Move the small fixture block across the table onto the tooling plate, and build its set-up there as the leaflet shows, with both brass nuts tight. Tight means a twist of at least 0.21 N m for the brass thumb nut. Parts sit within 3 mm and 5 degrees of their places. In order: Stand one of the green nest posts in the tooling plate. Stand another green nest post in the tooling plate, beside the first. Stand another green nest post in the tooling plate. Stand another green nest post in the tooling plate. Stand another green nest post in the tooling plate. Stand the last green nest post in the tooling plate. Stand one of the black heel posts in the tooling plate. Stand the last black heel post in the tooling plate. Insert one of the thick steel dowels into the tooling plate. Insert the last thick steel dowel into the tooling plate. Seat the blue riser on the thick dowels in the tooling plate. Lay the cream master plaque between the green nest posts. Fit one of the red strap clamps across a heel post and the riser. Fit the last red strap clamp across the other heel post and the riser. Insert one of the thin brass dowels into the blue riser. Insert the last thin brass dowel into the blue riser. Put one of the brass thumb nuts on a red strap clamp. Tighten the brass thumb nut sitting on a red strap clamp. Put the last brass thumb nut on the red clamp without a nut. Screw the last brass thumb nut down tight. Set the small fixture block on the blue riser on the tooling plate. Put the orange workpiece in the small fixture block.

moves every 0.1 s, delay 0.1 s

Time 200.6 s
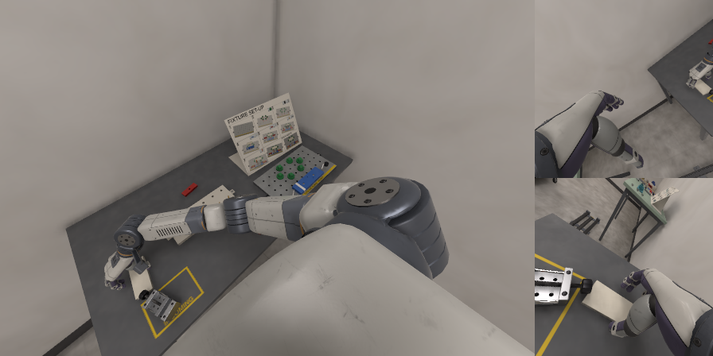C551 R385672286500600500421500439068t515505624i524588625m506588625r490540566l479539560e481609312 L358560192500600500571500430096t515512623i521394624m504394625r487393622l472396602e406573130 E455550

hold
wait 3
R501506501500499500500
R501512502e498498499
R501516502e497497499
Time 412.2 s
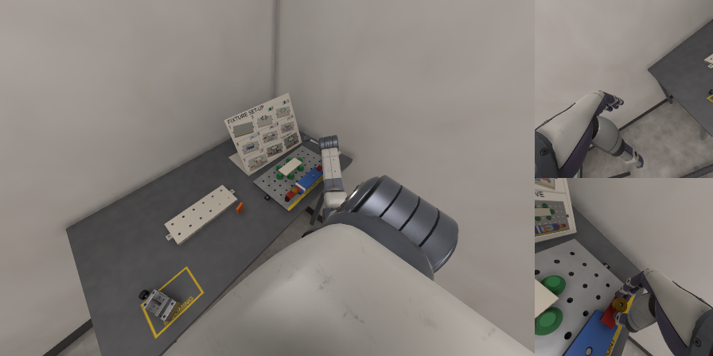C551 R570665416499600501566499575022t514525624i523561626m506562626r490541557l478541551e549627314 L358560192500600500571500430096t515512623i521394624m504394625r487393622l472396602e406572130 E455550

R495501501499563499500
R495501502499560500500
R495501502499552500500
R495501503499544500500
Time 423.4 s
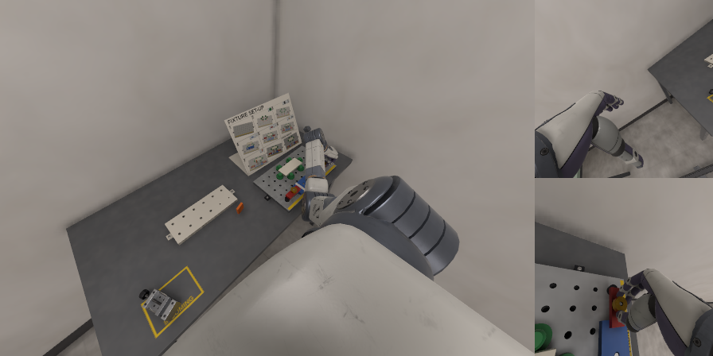C550 R570665416501600501595499530017t510528623i524562625m503559625r490543556l478541551e536622326 L358560192500600500571500430096t515512623i521394624m504394625r487393622l472396602e406573130 E455550

hold
hold
hold
R494501505500502500500
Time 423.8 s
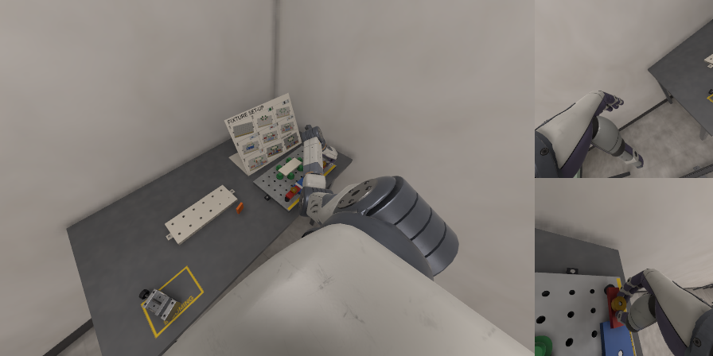C550 R570665416501600501598499517018t511528623i523562625m507559625r490543556l478541551e535621328 L358560192500600500571500430096t515512623i521394624m504394625r487393622l472396602e405573131 E455550

R494501505501513501500t514533486
R494501505501524501500
R495501505501526501500
R495501506500521500500
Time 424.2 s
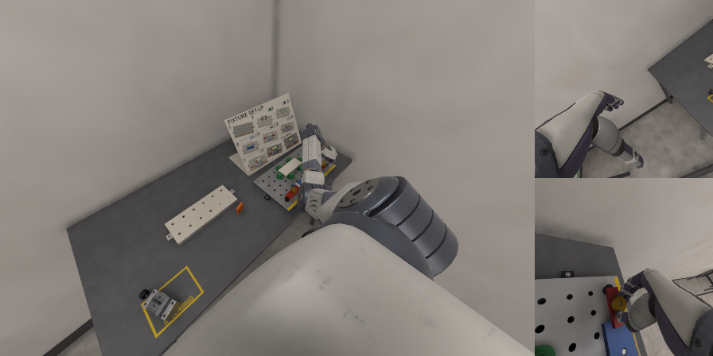C550 R570665416501600501600499503018t511528623i523562625m507560625r490543556l478541551e533618332 L358560192500600500571500430096t515512623i521394624m504394625r487393622l472396602e406573131 E455550

R495501506501512500500
Rt516533486
R495501505501502501500
Rt518533486m497480490
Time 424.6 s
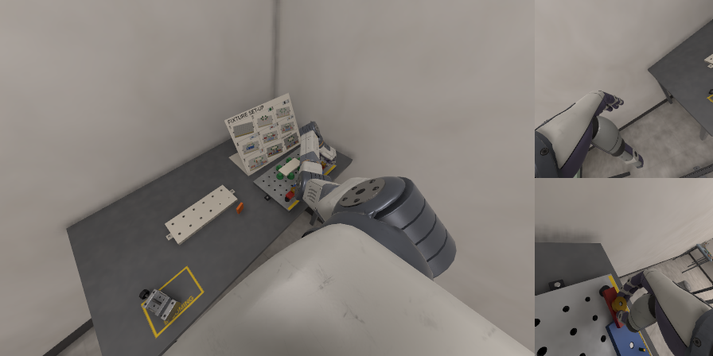C550 R570665416502600501599498484018t509528623i523562625m508560625r490543556l478541551e532613337 L358560192500600500571500430096t515512623i521394624m504394625r487393622l472396602e406573131 E455550

hold
R495501506
hold
R495501507501504501500t518534485m495479489
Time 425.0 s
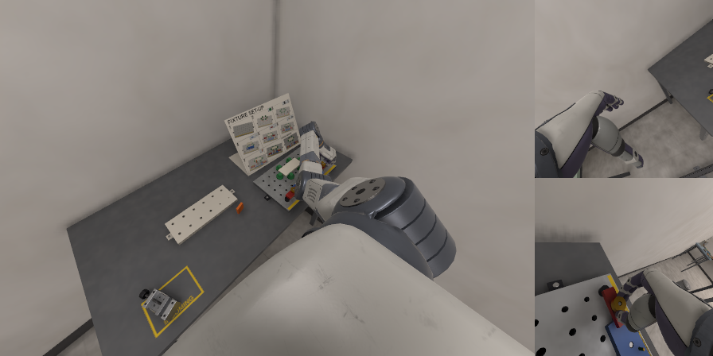C550 R570665415502600500598498483018t511528623i523562625m510560625r490543556l478541551e532613337 L358560192500600500571500430096t515512623i521394624m504394625r487393622l472396602e406573131 E455550

R495501507501512501500
R495501507501517501500
R496501506501517501500t519534485m499481490
R496501506501512501500
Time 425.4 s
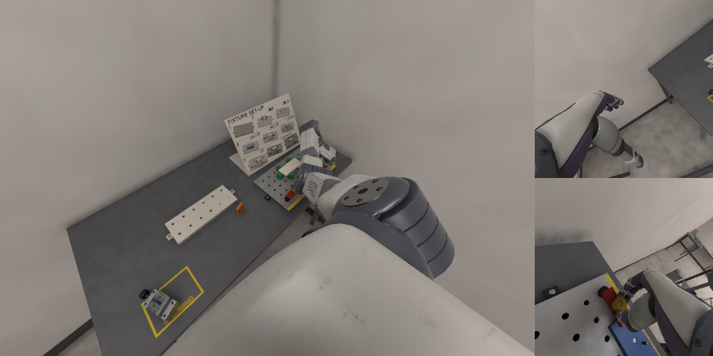C550 R570665416502600500595499468018t511528623i523562625m506560625r490543556l478541551e532609341 L358560192500600500571500430096t515512623i521394624m504394625r487393622l472396602e406573131 E455550

hold
Rm496478488
hold
hold
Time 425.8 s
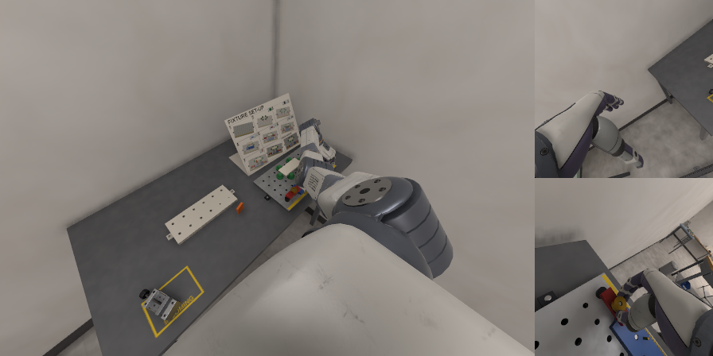C550 R570665416502600500592499462018t511528623i523562625m509561625r490543556l478541551e533606344 L358560192500600500571500430096t515512623i521394624m504394625r487393622l472396602e406573131 E455550

R496501506501509501500
R496501507501517501500
R497501507501519501500
R497501507501515501500
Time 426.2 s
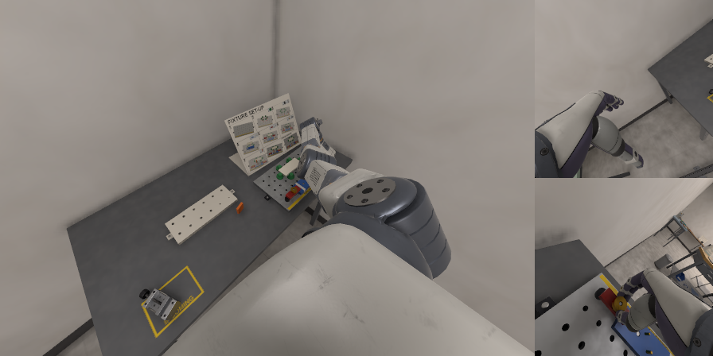C550 R570665416502600500587499450018t510528623i523562625m507561625r490543556l478541551e534601348 L358560192500600500571500430096t515512623i521394624m504394625r487393622l472396602e406573131 E455550

R497501506501509501500t508533487i498481493m498481491
hold
hold
hold
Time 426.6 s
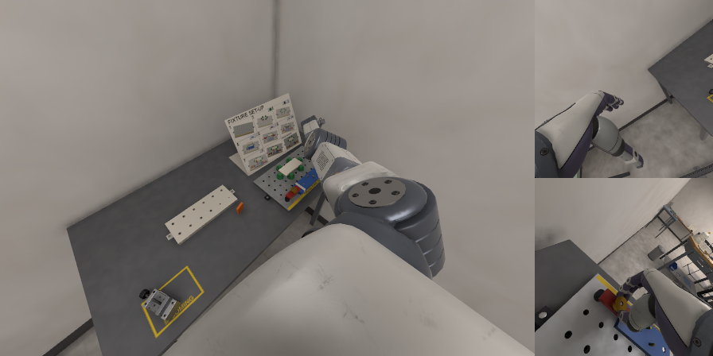C550 R570665416502600500581499442017t507530623i525562625m508563626r490543556l478541551e539588355 L358560192500600500571500430096t515512623i521394624m504394625r487393622l472396602e406573131 E455550

Rt513531488m497478490
hold
R497501505
hold
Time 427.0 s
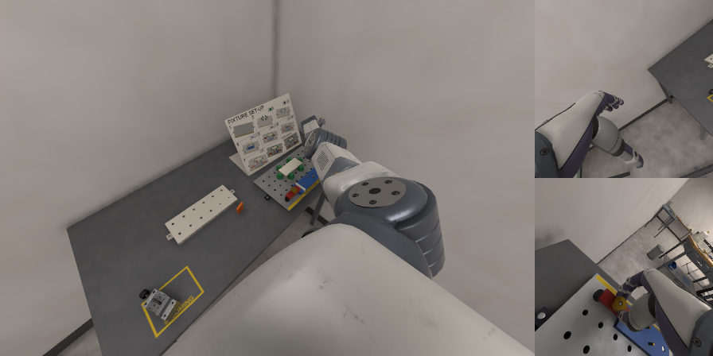C550 R570665416502600500581499441017t508530623i525562625m511562626r490543556l478541551e539588355 L358560192500600500571500430096t515512623i521394624m504394625r487393622l472396602e406573131 E455550

hold
R497500506501499501500t507517495i497490497m496488495e496506498
R497499506501498501500t500499500i500499500m500499500e492514494
R497499506501496501500t500498500i500502500m501502500e491519491
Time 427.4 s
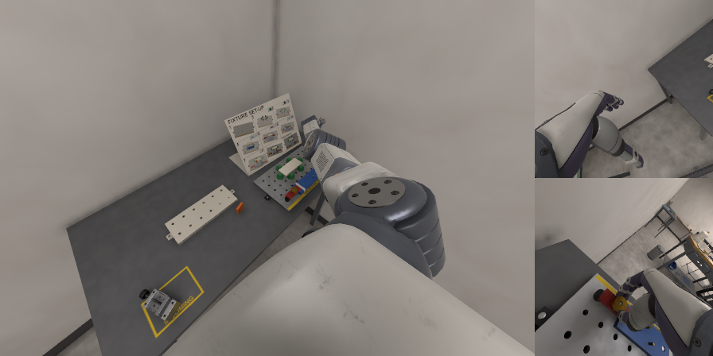C550 R570665416502600500581499442018t508530623i525562626m510563626r490543556l478541551e539589354 L358560192500600500571500430096t515512623i521394624m504394625r487393622l472396602e406573131 E455550

R498499505501494500500t501496500i500503499m502503499e490520488
R498499504501485500500t503491500i500507499m501507498r500499502l500499502e487532480
R498499502500477500500t505494501i499507499m499505498r500497503l500499504e486542471
R498499500500471500500t505497501i498505500m496503498r500498506l500499503
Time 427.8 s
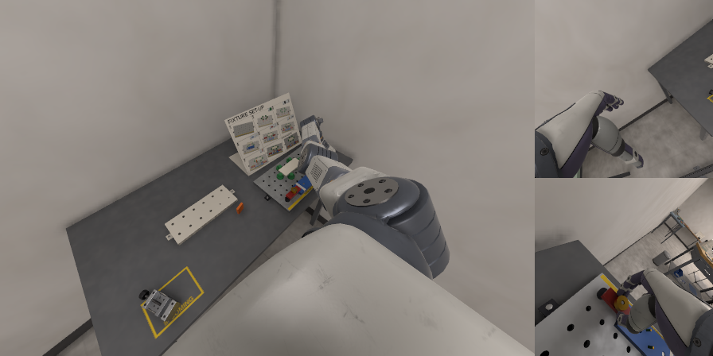C551 R570665416501600501588499453032t509523623i526569625m511572626r490542557l478541552e535598349 L358560192500600500571500430096t515512623i521394624m504394625r487393622l472396602e406573130 E455550

R499499499500470500500t504500501i498501500m496500499r500499504l501499505
R500500499500462500500m496498500l501499504
R501501500500449500500i500499500r500500502l501499504
R501501499500439500500t501501500r500500502
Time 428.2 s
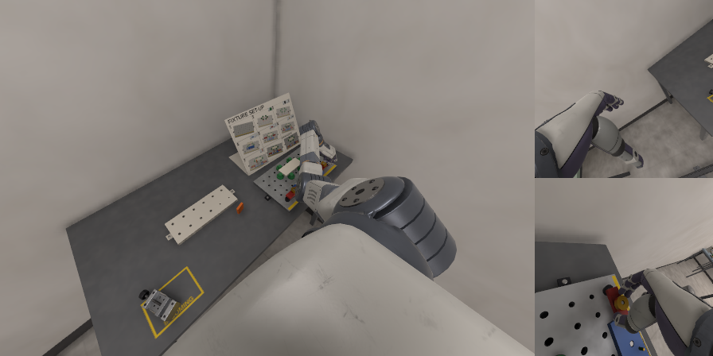C551 R569664416501600501600499498035t514522624i524572625m506572625r490541562l479539558e533614336 L358560192500600500571500430096t515512623i521394624m504394625r487393622l472396602e406572130 E455550

R501500499500435500500m500499500r500500502
R501500499500435500500r500500502e545521456
R501500500500434500500r500500502
R501500500500436501500r500500502
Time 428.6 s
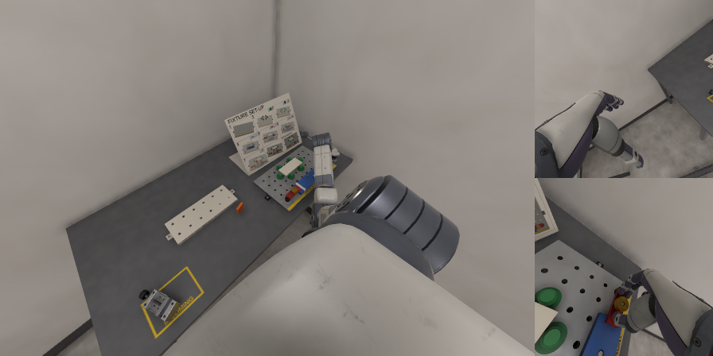C551 R570665416501600500566500575033t514523624i524571625m506571625r490540564l479539559e545627317 L358560192500600500571500430096t515512623i521394624m504394625r487393622l472396602e406572130 E455550

R501500500500436501500
R501500501500438501500
R502500501500439501500
R502499501500440502500t500504500i500496500m500496500
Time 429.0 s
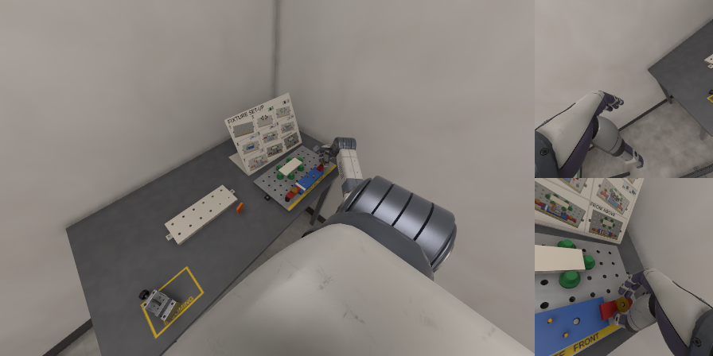C551 R569665416502600499487501599033t515523624i524571625m506571625r490540566l479539559e567623311 L358560192500600500571500430096t515512623i521394624m504394625r487393622l472396602e406572130 E455550

R502499501500440502500e520465536
R501499502500446502500i500496500m500496500
R501498502500466502500t500498500i500496500m500496500
Ri500496500m500496500
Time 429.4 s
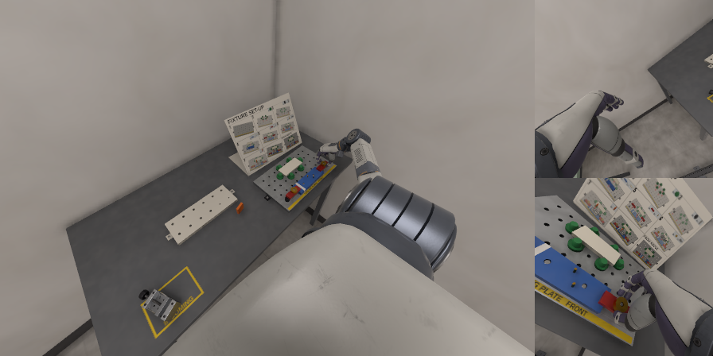C551 R570665416501600500423501564027t515525624i524567625m506567625r490540566l479539559e577611322 L358560192500600500571500430096t515512623i521394624m504394625r487393622l472396602e406572130 E455550

R501499500500497501500i500496500m500496500
R500499500i500496500m500496500
Ri500495500m500498500
Rt501509499i499497499m500497499
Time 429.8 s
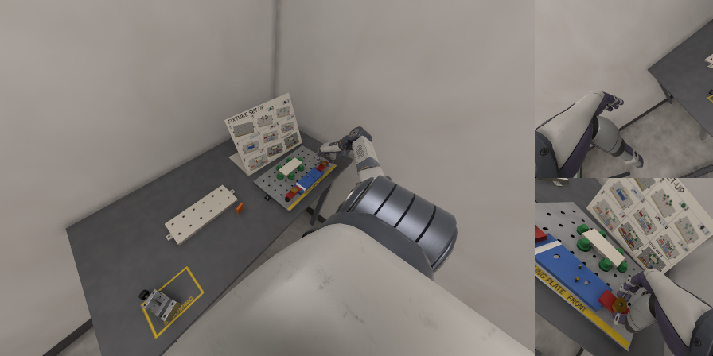C551 R570665416500600500419500559025t515523624i524562626m506563625r490540566l479539559e577608326 L358560192500600500571500430096t515512623i521394624m504394625r487393622l472396602e406572130 E455550

Rt502523494i498491497m500491496r500500497l500501498
R501501500500511500500t503534487i497485493m499485492l501500497
R500501500500528500500t503530489i498486494m499486493r500500497l501500497
R500502500500541500500t503530489i498485494r500500497l501500498
R500501500500546500500t506533487i497484494m500484492r500500497l500500498
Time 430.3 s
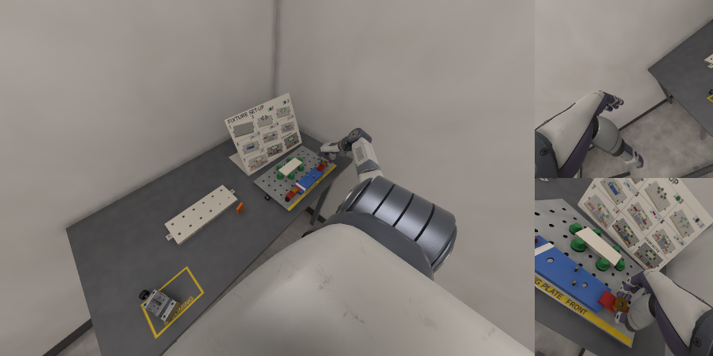C551 R570665416500600500429500570020t513527624i524561625m505562625r490540563l479539557e577611322 L358560192500600500571500430096t515512623i521394624m504394625r487393622l472396602e406572130 E455550

R500501501501547500500t509532487r500500497l500500498e485525474
R500502501501547500500t513531488m500483492r500500497l500500498
R501501501501537500500t518531488i496487495l500501498
R500501500500520500500t519531488i497486494r500501498l500501498
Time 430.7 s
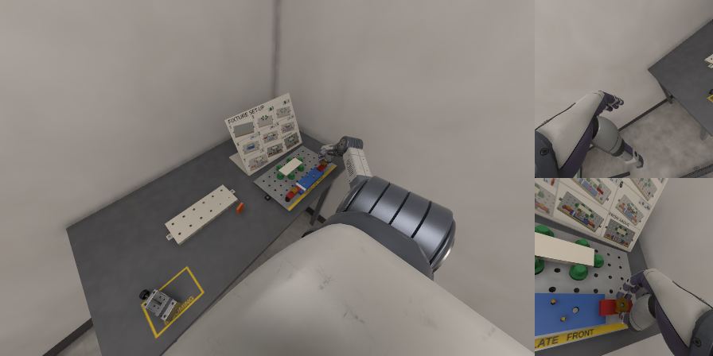C551 R570665416500600501482499598016t504529622i524559624m506562624r490540559l479539554e573620311 L358560192500600500571500430096t515512623i521394624m504394625r487393622l472396602e406573130 E455550

Rt522531488r500501498l500501498
hold
Rt524530488i496486494r499501499l500501499
hold
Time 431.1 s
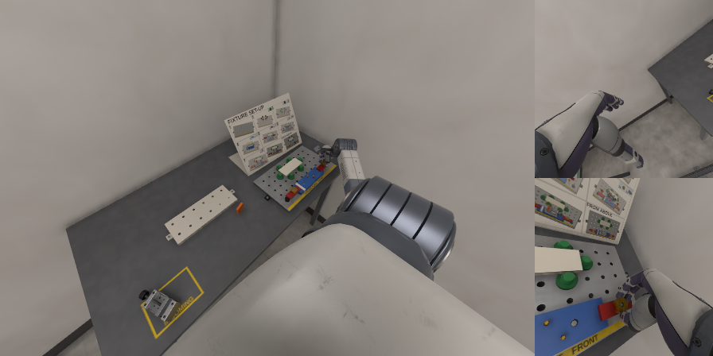C551 R570665416500600501499499600015t503530622i525559624m506562624r490541557l478540552e569623310 L358560192500600500571500430096t515512623i521394624m504394625r487393622l472396602e406573130 E455550

Rt524530487i495484493r499501499l500501499
hold
Rt524531487i496482493r500502499
R497501499499504500500
R496501499499515500500
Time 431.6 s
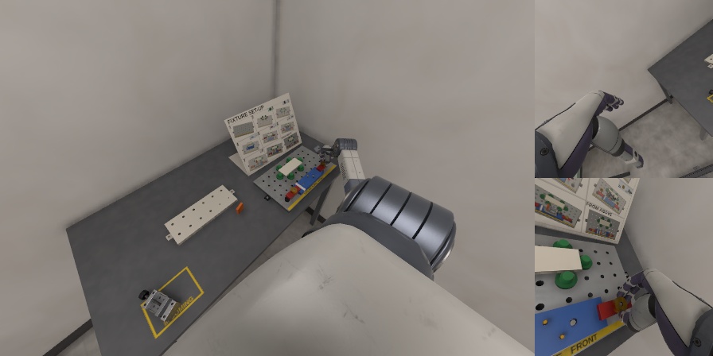C551 R570665416500600501499499600015t506530622i525561625m505560624r490542556l478542551e569623310 L358560192500600500571500430096t515512623i521394624m504394625r487393622l472396602e406573130 E455550

R495501500500525501500i494480491m500487493
R495501500500527501500
R495501500500521500500
R493500500500512500500t512528489i498484494m500491496
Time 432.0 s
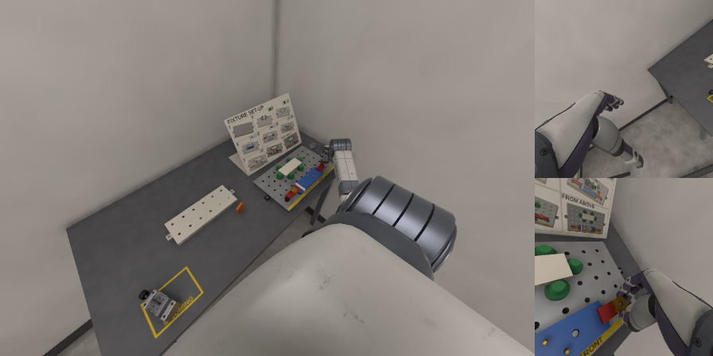C551 R571666416500600501523499597012t506532622i523562625m505557623r490543556l478542551e563625310 L358560192500600500571500430096t515512623i521394624m504394625r487393622l472396602e406573130 E455550

hold
hold
hold
hold
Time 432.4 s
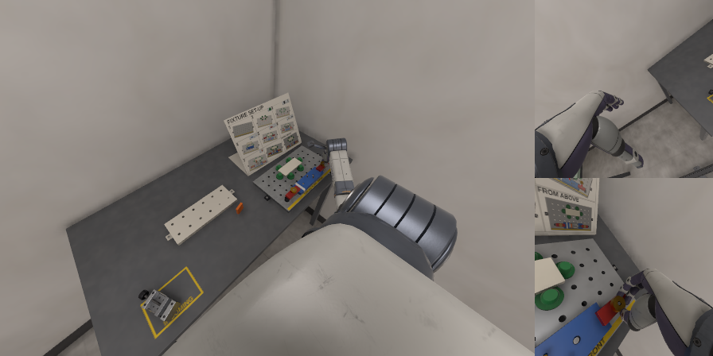C551 R571665416501600501534499594010t505534621i524562625m505557623r490543556l478542551e560626310 L358560192500600500571500430096t515512623i521394624m504394625r487393622l472396602e405573130 E455550

Rt509518494i497488496m500493497
Rt503505499i499497499m500498499
Rt500499500i500501500m500501500
Rt501497500i501503500m500503500
Rt502495500i501505500m500505500
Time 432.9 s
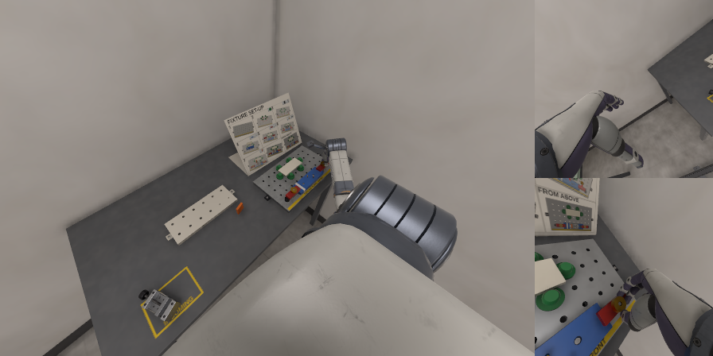C551 R571665416501600501534499594013t503533622i524563625m505558623r490543556l478542551e560626310 L358560192500600500571500430096t515512623i521394624m504394625r487393622l472396602e405573130 E455550

Rt509489502i500511500m501512501r500499502l500499501
Rt512489502i499507500m501513501r500498506l501498505
Rt513491502m501512501r500498504l500498504
Rt506498501m501503501r500498506l501499506
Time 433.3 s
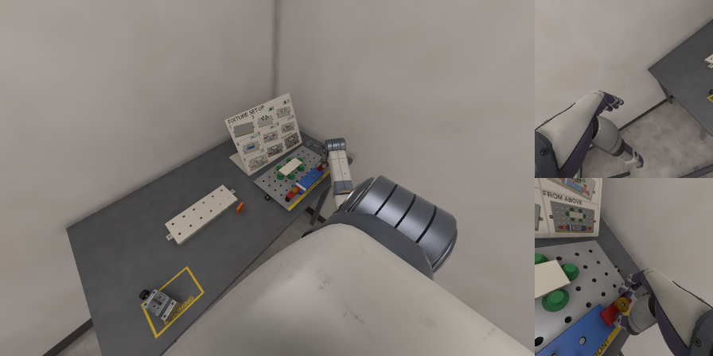C551 R570665416500600501534499594036t512521623i524572625m506572624r490542559l478540554e560627310 L358560192500600500571500430096t515512623i521394624m504394625r487393622l472396602e406573130 E455550

R500501500t501501501m500499501r500499505
Rr500499505l501500504
Rt499502500m500498500r500500502
Rt500501500m500499500r500500501
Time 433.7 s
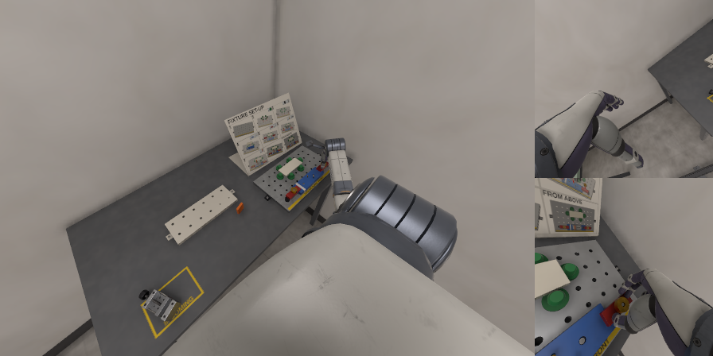C551 R570666416500600501534499594037t515521624i524572625m506573625r490540566l479539559e560627310 L358560192500600500571500430096t515512623i521394624m504394625r487393622l472396602e406573130 E455550

hold
hold
hold
R500502500
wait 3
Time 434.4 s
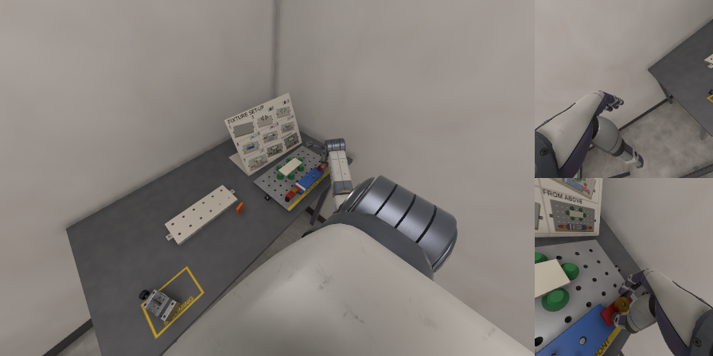C551 R570666416500600501533499594036t515521624i524572625m506572625r490540566l479539559e560627310 L358560192500600500571500430096t515512623i521394624m504394625r487393622l472396602e406573130 E455550

R501497499500497500500i500501500m500499500
R502494497500492500500t501506499i500498500m500496499r500500499
R503495498500480500500t502518496i499492499m500491497r500500497l500500498
R502498499499471500500t503529491i498485497m500486495
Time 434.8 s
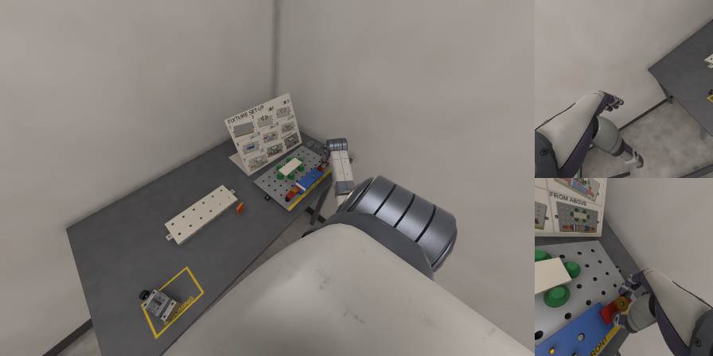C551 R570665415500600501527499596031t515524624i524571625m506570625r490540565l479539559e562626309 L358560192500600500571500430096t515512623i521394624m504394625r487393622l472396602e406573130 E455550

R502500500500476500500t499495501i500497500m500502501r500500501l500500501
Rt498502500i500499500m500499500l500500501
Rt498515496i499492498m500492498r500501499l500500499
Rt501528489i499487496m499487495r500500497l501500497
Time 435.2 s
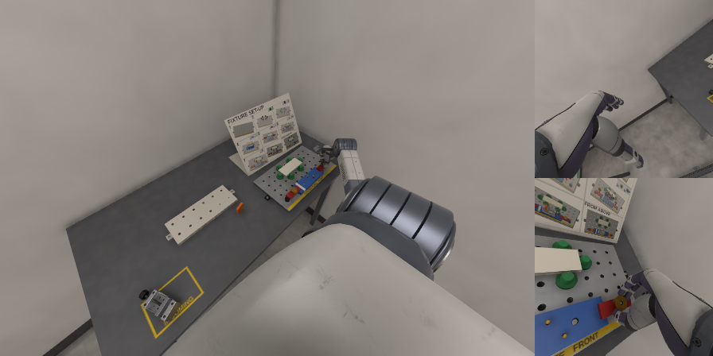C551 R570665415500600501501499600024t516528624i523567625m506567624r490540565l478539559e569623309 L358560192500600500571500430096t515512623i521394624m504394625r487393622l472396602e406573130 E455550

Rt501522493i499491498m499491497r500500497
Rt501522492i499490497m500489496r500500497l501501498
Rr500500497l501501498
R500500501500506500500i498489497l500500498
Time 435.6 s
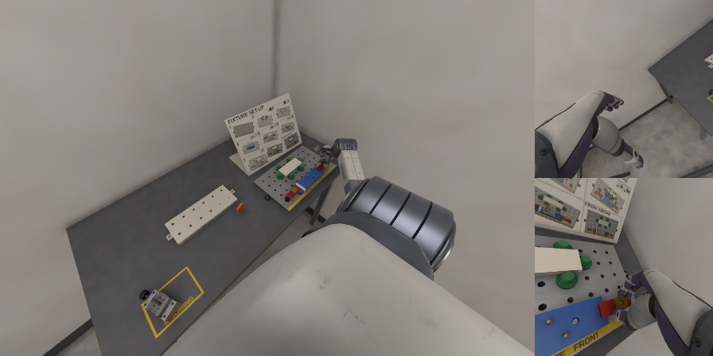C551 R570665415500600501501499600021t516530623i524566625m506566624r490540561l479540556e570623309 L358560192500600500571500430096t515512623i521394624m504394625r487393622l472396602e406573130 E455550

R500501501500518500500r500501497l500500498
R500501501500529500500t502526491i498488497m499488496l500500498
R500502500500533500500t504529488i498487496m499486495r500501497l500501498
R500502500500528500500t507533486i498485495m499485494l500501498
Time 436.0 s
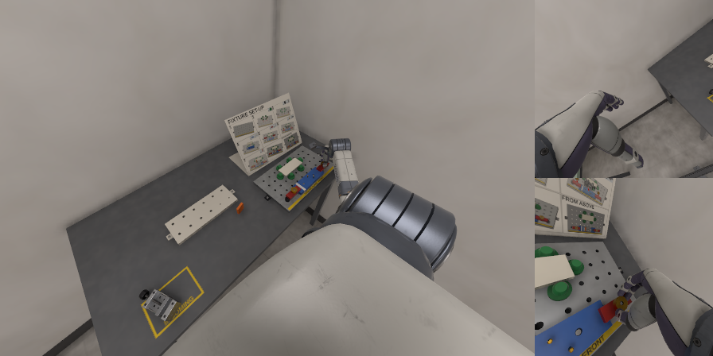C551 R570665415500600501527499596020t512530623i524565625m506566624r490541558l479540553e565625309 L358560192500600500571500430096t515512623i521394624m504394625r487393622l472396602e406573130 E455550

Rt510532486r500501498
Rt512534485i497483494m499483493l500501499
R501501501499501500500t513533485r499502499
hold
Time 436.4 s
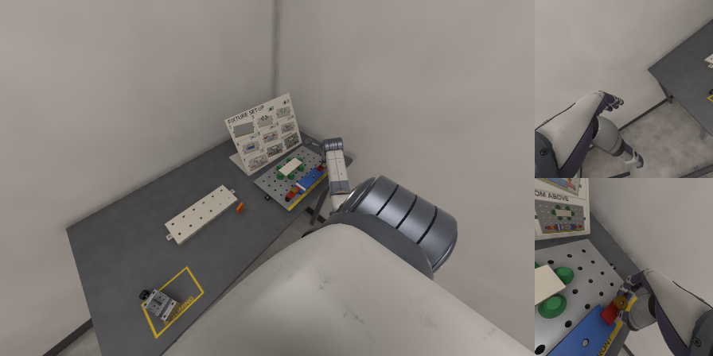C551 R570665415500600501544499590018t509531623i525564625m505565624r490542556l478542551e558627310 L358560192500600500571500430096t515512623i521394624m504394625r487393622l472396602e406573130 E455550

Rt514534485
R501501500
Rt515534484
hold
R501502500500502500500t516535484i496483494
R501502501500509500500
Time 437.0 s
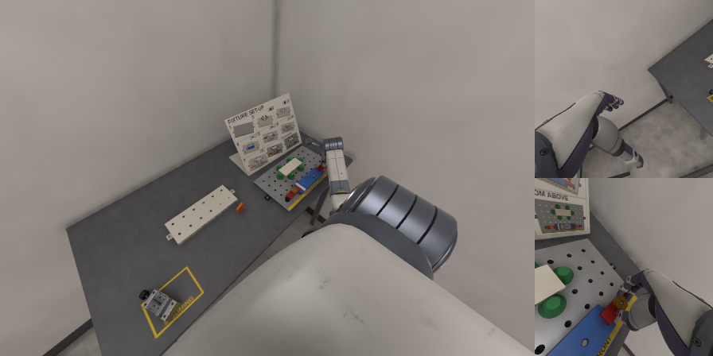C551 R570665415500600501544500590018t510531623i525564625m505564624r490543556l478542551e557627311 L358560192500600500571500430096t515512623i521394624m504394625r487393622l472396602e406573130 E455550

R500502501500516500500
R499502501500518500500
R499502501500515500500t517535484i496482494m500485494
R500502501500509500500
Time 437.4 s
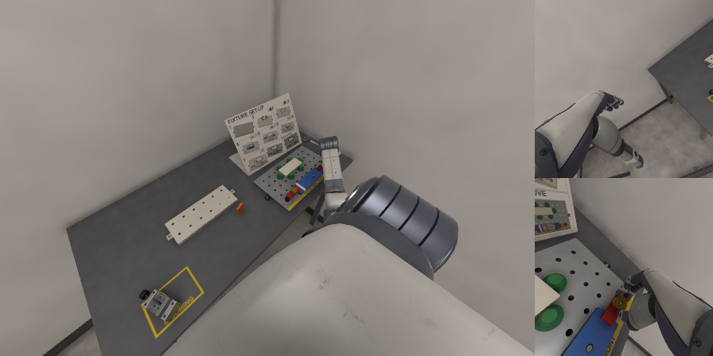C551 R570665415500600501559499581018t509531623i524564625m505564624r490543556l478542551e553628312 L358560192500600500571500430096t515512623i521394624m504394625r487393622l472396602e406573130 E455550

hold
Rt520535483
R499502501
hold
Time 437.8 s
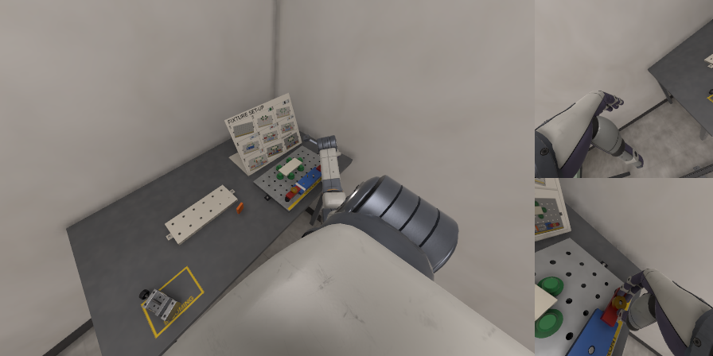C550 R570665415500600501563499578018t510531623i523565625m504563624r490543556l478542551e551628313 L358560192500600500571500430096t515512623i521394624m504394625r487393622l472396602e406573130 E455550

hold
R498502502500510500500t520535483i497480493m501487494
R498502502500518500500
R498502502500519500500
R498502503499514500500i496479492
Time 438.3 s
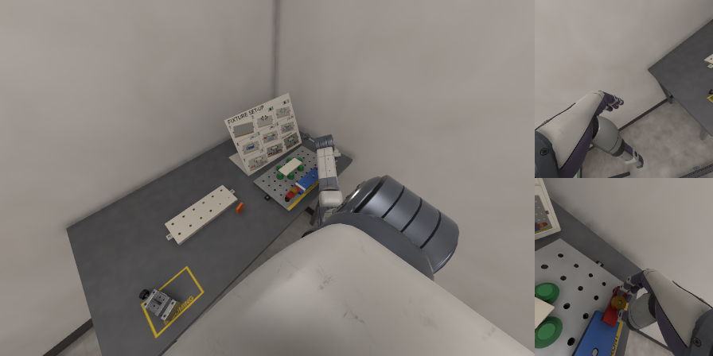C550 R570665415500600501573499569017t510532623i525565625m505562624r490543556l478542551e548628315 L358560192500600500571500430096t515512623i521394624m504394625r487393622l472396602e406573130 E455550

R498502503499509500500
R496501504m500493497
hold
Ri497478491
